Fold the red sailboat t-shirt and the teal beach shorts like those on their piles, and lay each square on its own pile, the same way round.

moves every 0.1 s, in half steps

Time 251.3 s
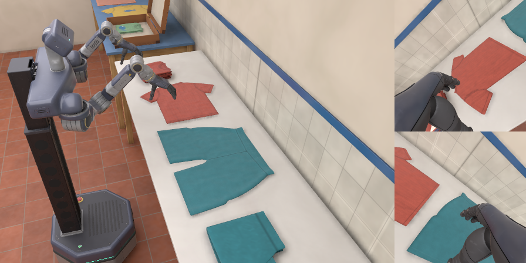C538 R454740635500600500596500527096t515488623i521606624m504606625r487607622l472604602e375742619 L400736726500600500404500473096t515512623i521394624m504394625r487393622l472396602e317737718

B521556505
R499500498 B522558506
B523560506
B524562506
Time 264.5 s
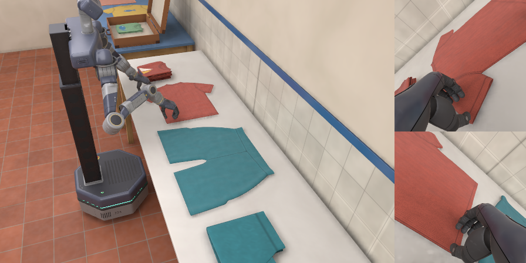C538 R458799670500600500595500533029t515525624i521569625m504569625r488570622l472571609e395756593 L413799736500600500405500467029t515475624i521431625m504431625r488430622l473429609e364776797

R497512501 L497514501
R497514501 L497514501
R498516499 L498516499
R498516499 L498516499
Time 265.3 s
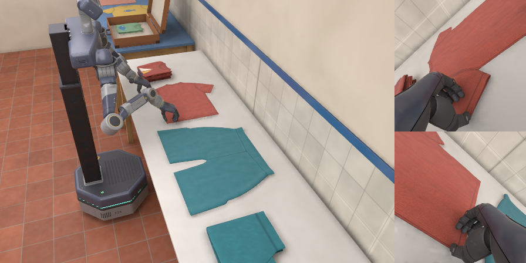C538 R458804670501600500595499532028t515525624i521568625m504568625r488570622l472571609e393758594 L413804736501600500405501467029t515475624i521431625m504431625r488430622l473429609e362775798

hold
Ri500501500
Li500501500
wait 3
Lt499501500
Rt500499500m500501501
Rt500503499i500499500r500494500l500495500 Lt500497500i500502500m500501500r500507500l500506500
R500504500500500500500t501510497i500496499m500498499 L499506502t501490498i500505499m500503499
R500504500501500498500t502520495i500491498m500495499 L501506503501500498500t502480494i500510497m500505498r500505500
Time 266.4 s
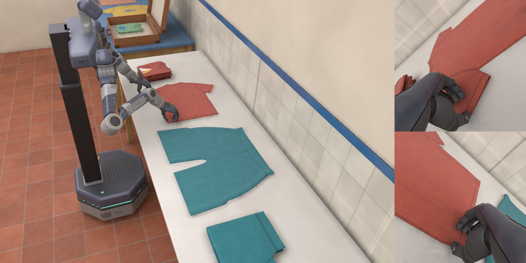C538 R459804670501600500595499533020t515531623i521566625m504567624r488564622l472567610e393758594 L413804736501600500406501467021t515470623i521434625m504433625r488436622l472434609e362775799

R499504502t503528490i500485496m500493498 Lt503471489i499516495m500508497r500502500l500502500
R499502502501500498500t503526488i500485495m500492497r500499500l500498500 L500504500501500498500t503474489i499515495m500508498l500502500
R500502500t502517492i499489496m500493498r500497500l500496500 L500500500i500511497m500506499r500502500l500502500
R500500500t502515493i499488496m500495499r500497500 L500500500501500498500t502484492i500512496m500505499r500503500l500503500
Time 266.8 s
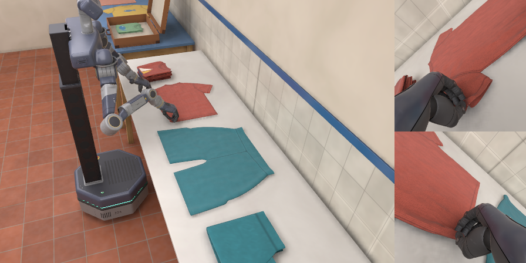C538 R459804671503600501594497533000t517548618i521560623m504560622r488563622l472565610e392758594 L414804736502600500406502467000t517454619i521441623m504441622r488438622l472436609e362775799

R502500501m500496500r500497500l500497500 L501500503t502485493i500513496r500504500l500504500
Rt502515493i500485495m500495499r500497500l500497500 L501502503t502484493i499514495m500504500r500504500l500504500
R502500501t502514494r500497500l500497500 L502502501t502486494i499514496r500503500l500503500
R502502501t502516492i499484495m501495499r500497500l500497500 L502502501t502483491i499516494m500504499r500503500l500503500
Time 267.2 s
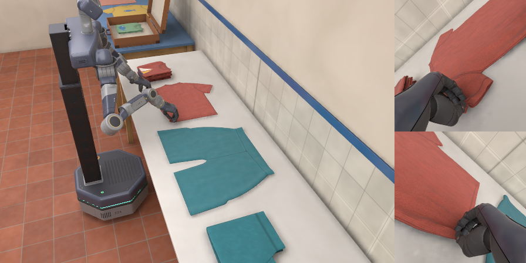C538 R460804671502600501595497533000t516549619i522560624m504557623r488558622l472560610e393758594 L414804736503600500406503467000t517453619i521441624m504444623r488443622l472441609e362775799

R502502501m501495498r500497500l500497500 L504502501t502483492m500504499r500503500l500503500e508494503
R504502501t503518491i499483494m500494498 Lt502480490i499518493m500505498e507494504
R504502501t503519490i499482493m500494498r500498500l500498500 L503502503
R502502501 Lt502479489i499519493m501505498r500501500l500501500
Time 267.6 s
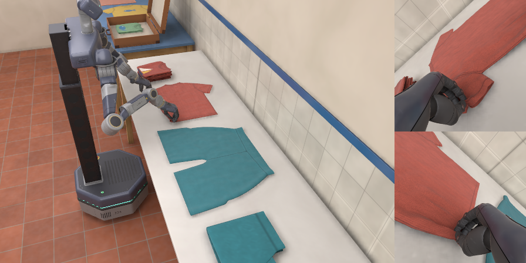C538 R460804671503600501595497533000t516549619i522559625m504556623r488555622l472557610e394758594 L415804737503600500406503467000t517452620i521441625m504445623r488445622l472443609e363774800

R502502501t503520489i498481493m501493498r500498500l500498500 L502504501i499520492m501506498r500502500l500502500
L502504501t503479488i498520492
Rt504521488m500493497r500498500l501498500 Lt503478488m500507497r500502500
Rt504522488i500481492m500493497 Ll500501500
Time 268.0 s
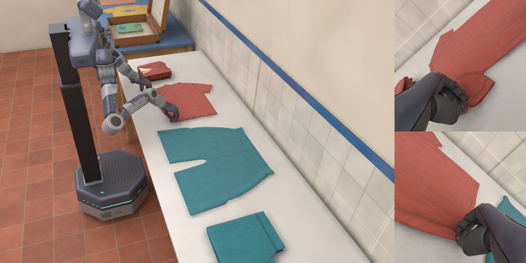C538 R461804671503600501594497533000t515549620i520558625m504555624r488553622l472555610e394759595 L416804737503600500406503467000t516452620i523443625m504445623r488448622l472445609e363774800

Ri500480492 L498502499502500501500
Rr500499500 Li497519492m501507497r500501500
R500504500m501492497l500499500 Ll501501500
Rt504523487r500499500 Lm501508497
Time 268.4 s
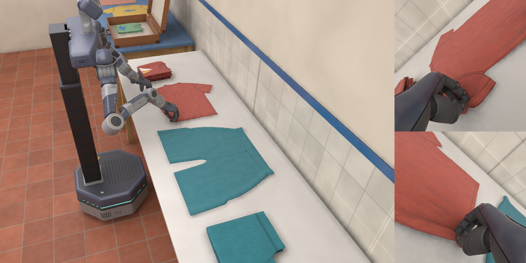C538 R461804671503600501594497533000t515548620i519558626m504555624r488552622l473554610e394759595 L416804737503600501406503467000t517451620i527446625m504445624r488449622l472446609e363774799

Ri501479491 Lt502478487i493516493r500501500l500501500
Ll500501500
R498504499500500500500l500499500 L498502499t502487493m500506498r500501500l500501500
Lt503489494l500501500
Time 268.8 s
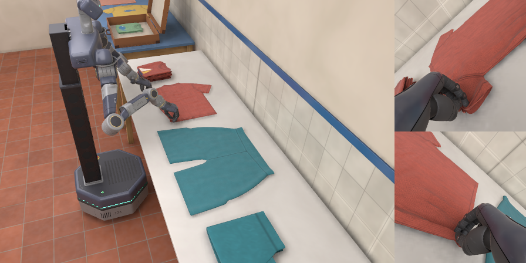C538 R461804671503600501595497533000t516549620i520558626m504555625r488552622l473553610e394759595 L416804737503600501406503467000t516440615i524454622m504449623r488450622l472447609e363774799

Rm500492496 Li496508496r500501500l500501500
Rr500499500 Lt503489493i496509496m501505498r500501500l500501500
Ll500501500
Rm501492496 Li497511495r500501500
hold
Li496510495
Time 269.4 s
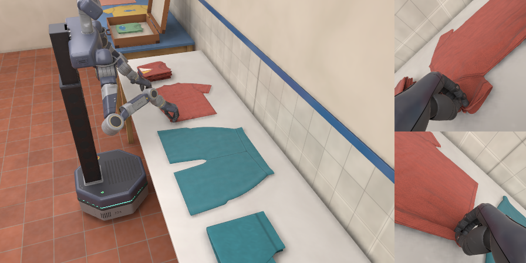C538 R461804671503600501595497533000t516549620i520558626m503554624r488551622l473553610e394759595 L416804737503600501406503467000t516440615i524455622m504450623r488451622l472449609e363774800

hold
Li495508496
Li495507496l500501500
Li497509495
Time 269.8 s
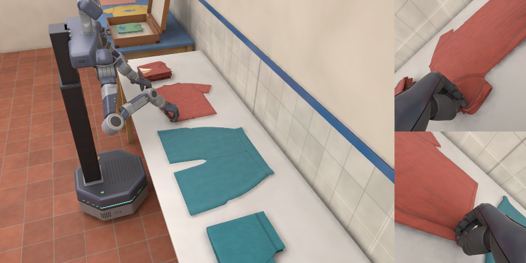C538 R461804671503600501595497533000t516549620i520558626m503554624r488551622l473553610e394759595 L416804737503600501406503467000t513439615i520454622m504450623r488451622l472449609e363774800

Li499511494m501506497
Li500511495
Li500510495
Lt505490494
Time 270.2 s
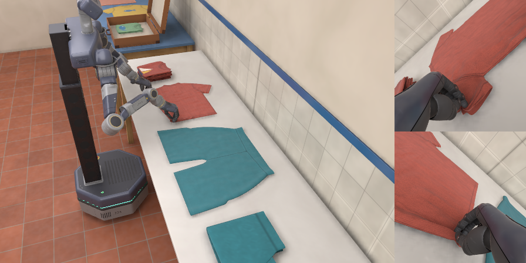C538 R461804671503600501595497533000t516549620i520558626m503554624r488551622l473553610e394759595 L416804737503600501406503467000t513439615i520454622m504450623r488451622l472450609e363774799

hold
hold
R497494501499500502500 L500490500
R499486502 L501478503499500502500
R503478503499500502500 L505472504
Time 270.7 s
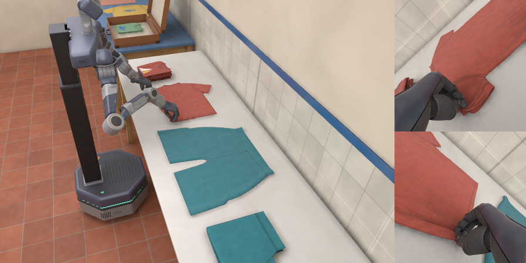C538 R461803671502600501595498532000t516549620i520558626m503554624r488551622l473553610e395758594 L416802737502600501406502467000t513439615i520454622m503449624r488451622l472450609e364774799

R504476501499500502500 L508470503
R503478503499500504500 L508470503499500502500
R506480502498500506500 L511470506
R508484503495500509500 L515470507498500506500
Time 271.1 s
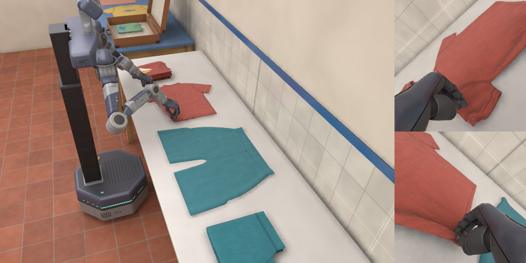C538 R462799672500600500595500533000t516549620i520558626m503554624r488551622l473553610e400756595 L418796738500600500406501467000t513439615i520454622m503449624r488451622l472450609e367775797

R509486505494500511500 L520470509497500508500r500498500l500497500
R511488506496500511500t504523487 L526472511497500509500t505493496i500509496m501505497
R511490504496500513500 L530472512496500511500t504500501i501504497m501503498
R511492504496500513500 L532472511496500511500t502508506i502499499m501500500
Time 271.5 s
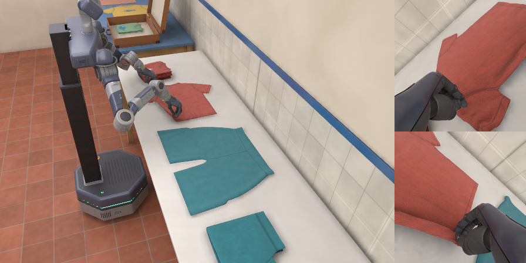C538 R465796672490599496594511532000t516549620i520558626m503554624r488551622l473553610e409753597 L424789740493600498406492467000t513439615i521454622m503449623r488449622l472447609e373774794

R513492506496500513500t504523487 L536474512496500511500t501516509i502495501m500498501e537478504
R513494506495500515500 L537478515494500511500t499519509i501493501m500497501e534476505
R513494506495500515500 L539482515494500513500t499519509e532478504
R511496504495500515500m501491496 L541484516495500515500i501495501
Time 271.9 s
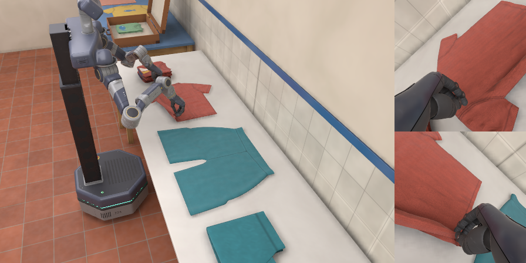C538 R467794674479597493592523532000t516550620i520559626m503555624r488551622l473553610e418750600 L432784743483598494407482468000t514440617i522451621m503448624r488449622l472447609e381769795

R511496504494500513500 L541484516495500515500t498519508m500498501
R511498506494500513500 L541488516495500515500t498519507i502496502e531464508
R511498506495500515500t504523487l500499500 L543494516495500515500t497519506e530456516
R511500504495500515500 L543500516493500515500e527464509
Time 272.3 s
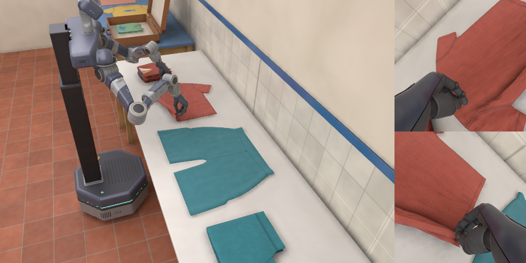C538 R470794674468594489589534531000t516550620i521559626m504554625r488551622l473553610e425747604 L441782746471595491410469469000t514440618i524450622m503448624r488449622l472447609e388761796

R513502506496500513500 L543506516492500516500i502496502
R511504506496500513500 L543510516495500515500t496517506
R511504504495500515500i499477490 L541514516495500515500t496517505
R509502503493500515500r500499500 L537516515493500515500i502496502
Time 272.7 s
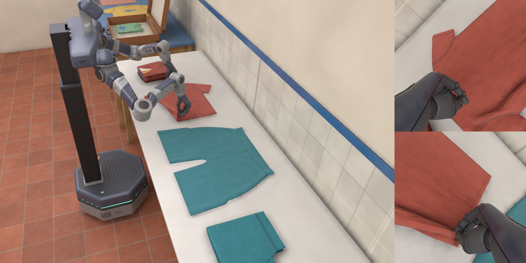C538 R473795675457589486584545529000t516551620i521559626m504554625r488551622l473552610e431745608 L451784749459590486415456471000t515443618i525450623m503449624r488449622l472447609e393756795

R509502505494500513500 L535518514495500515500t495516505
R509504505496500511500 L534518513496500513500
R508506503496500511500 L530518512496500511500
R505504504496500511500e521488520 L527520509496500511500
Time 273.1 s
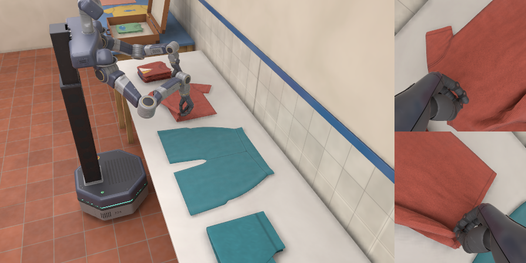C538 R475795676450585483580553528000t517552619i522558626m503554625r488550622l473552610e435743613 L458788751450585483420447473000t515445618i526448623m503450623r488449622l472447609e398753792

R507504504497500509500 L525522508496498511500
R507506504497500509500 L520522509497498509500
R505506504497500509500 L518522508497500508500
R504506501495500509500 L516522508497500508500
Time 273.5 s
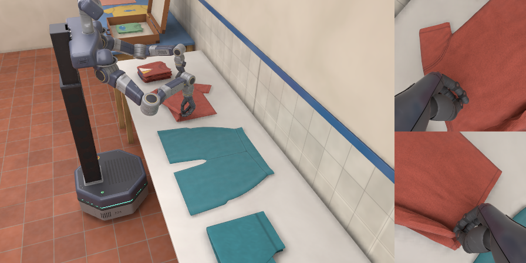C538 R476797677442579481575561526000t517552619i522558626m503554625r488550622l473552610e439742617 L464793753442579480425439474000t515445619i526448624m504450623r488449622l472447609e402751788

R504504501496500507500 L513518506497500508500t494514504
R501502503 L505510504i501497501m499496502
hold
hold
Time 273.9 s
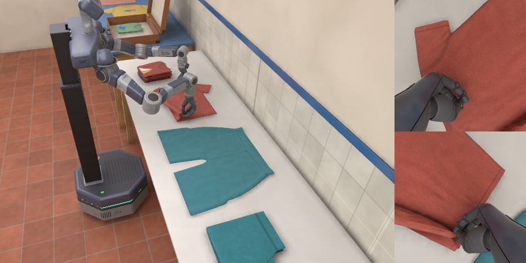C538 R477798677440577479573564525000t517552619i522558626m503554625r488550622l473552610e440742619 L466796754439577479428436475000t515448619i526446624m503450623r488449622l472447609e404749785

Li501499501
Lt495509503i500501501
L491494497501500496500t497510502i499497501m499495501r500494500l499495501
L480488491501500490500t500517502i498487501m500486501r500486501l499488501e485508518
